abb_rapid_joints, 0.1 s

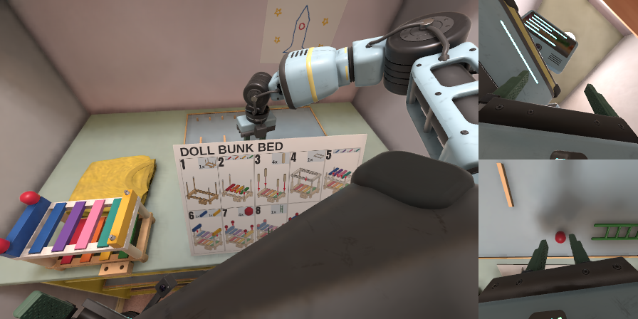R joints 125 45 -125 90 -80 64 52, 533 -315 76, 0 0 -100, -21 -98 0, 42. L joints 1 6 -28 126 164 -72 26, 225 92 306, 0 -20 98, 77 63 13, 110. Torso joints 442. Base. Head -30 50. Camera 161 -39 550, 56 -32 -77, -50 -87 0
T_ROB_R: MoveAbsJ [125.1,45.3,-125.3,90.5,-80.3,63.8,52.0], vmax, fine, tool0;
T_ROB_R: g_MoveTo 41.8;
T_ROB_L: MoveAbsJ [0.6,5.9,-27.6,125.7,163.9,-71.7,26.4], vmax, fine, tool0;
T_ROB_L: g_MoveTo 110.0;
Set_torso [441.9];
Set_base [0.0,0.0,0.0];
Set_head [-30.1,49.9];

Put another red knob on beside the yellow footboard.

T_ROB_R: MoveAbsJ [123.6,44.9,-125.5,89.9,-81.3,62.6,51.4], vmax, fine, tool0;
T_ROB_L: MoveAbsJ [0.6,5.9,-27.6,125.7,163.9,-71.8,26.3], vmax, fine, tool0;
